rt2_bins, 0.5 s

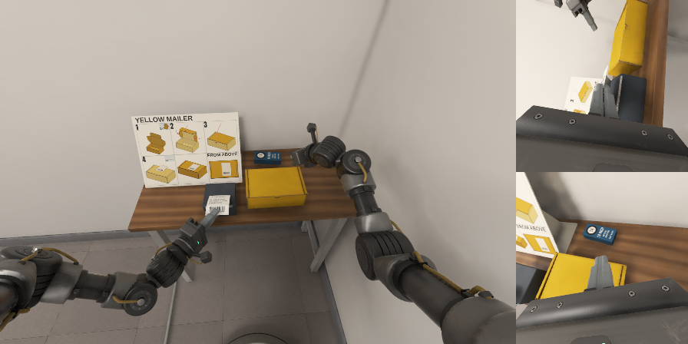R 741 -136 176, 66 34 -67, 46 -89 0, 0. L 516 142 124, 85 -52 -3, -3 2 -100, 0. Base. Head 0 47. Camera 129 1 737, 68 0 -73, 0 -100 0

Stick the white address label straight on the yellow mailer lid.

0 128 128 128 128 128 128 255 164 57 148 128 130 129 255 128 128 128 128 128
